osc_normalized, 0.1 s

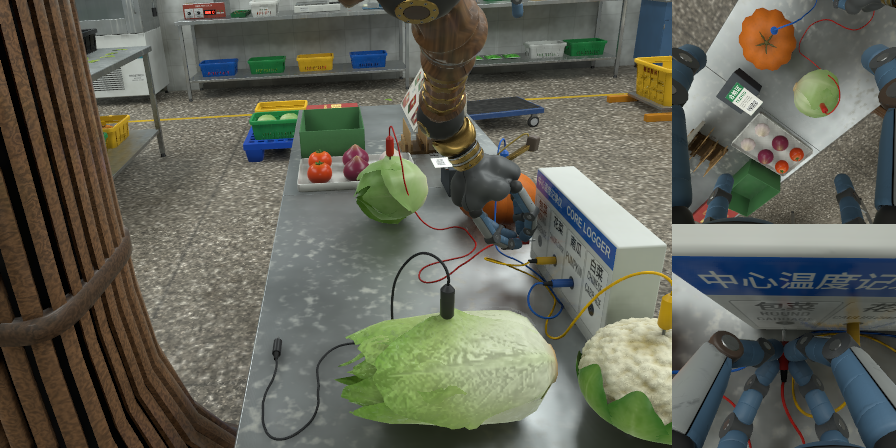R 743 123 75, 53 4 -84, -54 -75 -38, 13, tips 0 -15 176, 13 0 175, 3 17 177, -17 -3 177. L 665 385 456, 0 0 -100, 0 -100 0, 195, tips 0 110 179, 110 0 179, 0 -110 179, -110 0 179. Camera 478 -913 571, -7 91 -41, 100 5 -5

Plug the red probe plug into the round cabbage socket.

[0.013, 0.001, -0.001, 0.000, 0.000, 0.000, 0.90, 0.000, 0.000, 0.000, 0.000, 0.000, 0.000, 0.000, 0.000, 0.000, 0.000, 0.000, 0.000, 0.000, 0.000, 0.000, 0.000, 0.000, 0.000, -1.00, 0.000, 0.000, 0.000, 0.000, 0.000, 0.000, 0.000, 0.000, 0.000, 0.000, 0.000, 0.000]
